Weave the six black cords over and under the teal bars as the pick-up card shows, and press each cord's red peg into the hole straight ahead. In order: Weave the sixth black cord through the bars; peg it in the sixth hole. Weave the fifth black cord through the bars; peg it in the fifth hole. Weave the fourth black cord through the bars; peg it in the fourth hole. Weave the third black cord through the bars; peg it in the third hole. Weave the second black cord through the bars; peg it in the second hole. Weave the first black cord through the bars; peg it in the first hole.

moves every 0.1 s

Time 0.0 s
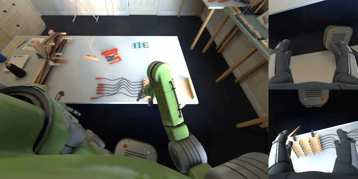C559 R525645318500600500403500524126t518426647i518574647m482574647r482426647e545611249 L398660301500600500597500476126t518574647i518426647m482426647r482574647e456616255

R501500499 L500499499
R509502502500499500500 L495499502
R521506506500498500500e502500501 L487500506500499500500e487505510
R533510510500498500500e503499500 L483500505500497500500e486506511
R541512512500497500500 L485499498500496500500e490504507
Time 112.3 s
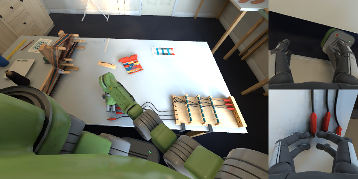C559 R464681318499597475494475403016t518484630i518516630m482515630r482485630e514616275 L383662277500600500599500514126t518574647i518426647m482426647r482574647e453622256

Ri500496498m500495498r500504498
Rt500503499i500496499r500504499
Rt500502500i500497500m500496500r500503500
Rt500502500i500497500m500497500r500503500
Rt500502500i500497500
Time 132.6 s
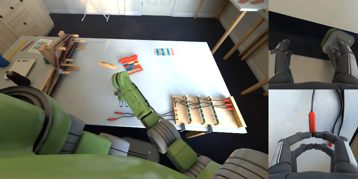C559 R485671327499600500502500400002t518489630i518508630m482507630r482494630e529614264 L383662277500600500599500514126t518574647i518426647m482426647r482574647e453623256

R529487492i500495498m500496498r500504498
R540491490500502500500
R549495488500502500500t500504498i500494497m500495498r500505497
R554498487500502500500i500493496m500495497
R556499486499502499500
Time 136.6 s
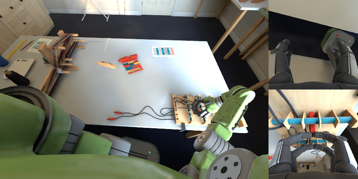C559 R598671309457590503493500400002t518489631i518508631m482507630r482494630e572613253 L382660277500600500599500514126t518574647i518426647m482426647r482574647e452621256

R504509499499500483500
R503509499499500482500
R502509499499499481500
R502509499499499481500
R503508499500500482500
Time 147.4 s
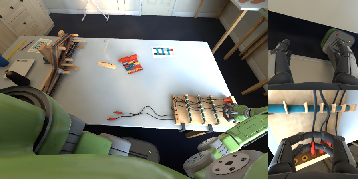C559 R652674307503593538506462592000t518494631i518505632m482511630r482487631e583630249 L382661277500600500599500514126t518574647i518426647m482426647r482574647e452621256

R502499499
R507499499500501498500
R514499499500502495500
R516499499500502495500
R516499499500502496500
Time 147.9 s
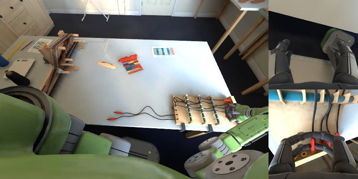C559 R657674307508592537506462592000t518494632i518504632m482511630r482487631e584630249 L382661277500600500599500514126t518574647i518426647m482426647r482574647e452621256

R514499499500501496500
R513498498500501497500
hold
hold
R508498499
hold
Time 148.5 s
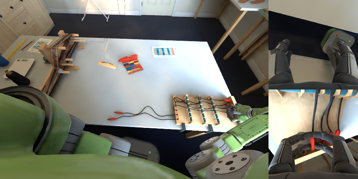C559 R660675307510592537506462592000t518493632i518504632m482511630r482487631e586630250 L383661277500600500599500514126t518574647i518426647m482426647r482574647e453621256

R507498499
R504498499
R500498499i500491495
R500498499t500502497i500497496m500497497r500503497
Rt500493499i500507498m500503499r500498499
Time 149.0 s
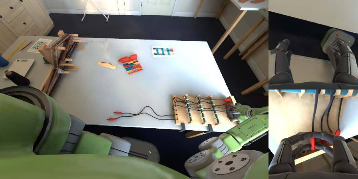C559 R659675307511592537506462592000t518493631i518505631m482512630r482487630e584630249 L382661277500600500599500514126t518574647i518426647m482426647r482574647e452621256

Rt500488500i500514499m500508500r500494500
Rt500487502i500515500m500508501r500493501
Rt500492500m500506501
Rt500497499i500505500r500498500
Rt500500499
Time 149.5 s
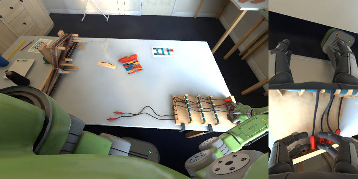C559 R659674307511592537506462592023t518480631i518520631m482519631r482480631e585630249 L382661277500600500599500514126t518574647i518426647m482426647r482574647e452621256

hold
hold
R499497499
R498488499
R496478499
R493474500
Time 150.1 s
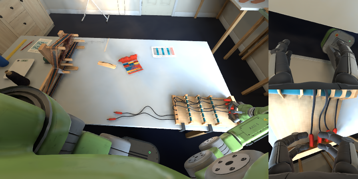C559 R658670307511592537506462592023t518480631i518520630m482519631r482481631e584629249 L382661277500600500599500514126t518574647i518426647m482426647r482574647e452621256

R491476500
R493484500
hold
R499498499
hold
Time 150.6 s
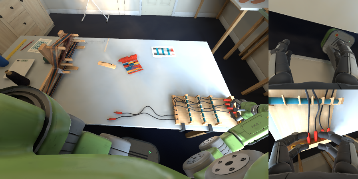C559 R656663307511592537506462592023t518480631i518520630m482519631r482481631e584628250 L382661277500600500599500514126t518574647i518426647m482426647r482574647e452621256

hold
hold
B498497500
B490487500
B480474500
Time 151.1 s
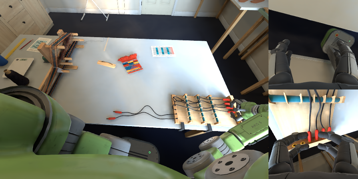C560 R657662306512592536506463593023t518480631i518520630m482519631r482481631e585628249 L383662276501600499599499514126t518574647i518426647m482426647r482574647e453621255

B472463499
B469458499
R503501497 B469459499
B474465499
B483477499
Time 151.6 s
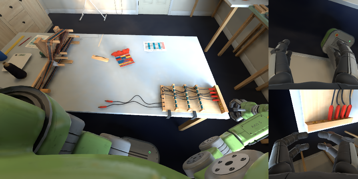C559 R655663308511592538506462592023t518480631i518520630m482519631r482481631e581629253 L381660278500600501599500514126t518574647i518426647m482426647r482574647e449622260

hold
hold
hold
hold
hold
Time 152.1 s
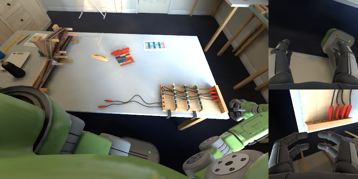C559 R657663306511592537506462593023t518480631i518520630m482519631r482481631e585628248 L383661277500600500599500514126t518574647i518426647m482426647r482574647e453621255

hold
hold
hold
hold
hold
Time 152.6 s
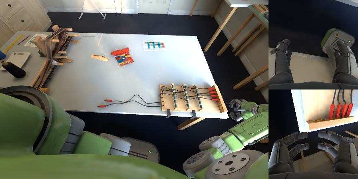C559 R656663307511592537506462592023t518480631i518520630m482519631r482481631e584628250 L382661277500600500599500514126t518574647i518426647m482426647r482574647e452621256

R498499499499499500500
R490499499497495500500
R479499500493491500500
R464500501487484500500
R452499502482478500500
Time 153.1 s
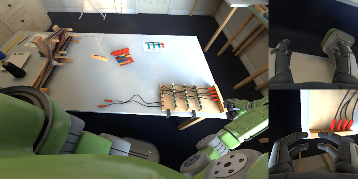C559 R645663307506597526489475596023t518480631i518520630m482519631r482481631e581628251 L382661277500600500599500514126t518574647i518426647m482426647r482574647e452621256

R442500503480473501500
R436500504481470501500
R433500503485468500500
R432500503490468500500
R432501503495467500500
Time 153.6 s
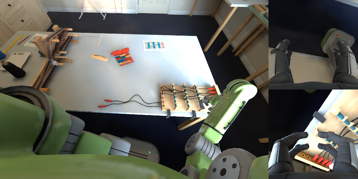C559 R612663309501600501440500580023t518480631i518520630m482519631r482481631e567624251 L382661277500600500599500514126t518574647i518426647m482426647r482574647e452621256

R432501504498466500500
R433501504499466501500
R433501505500466501500
R434502505500466501500
R436501506500466501500e487496487
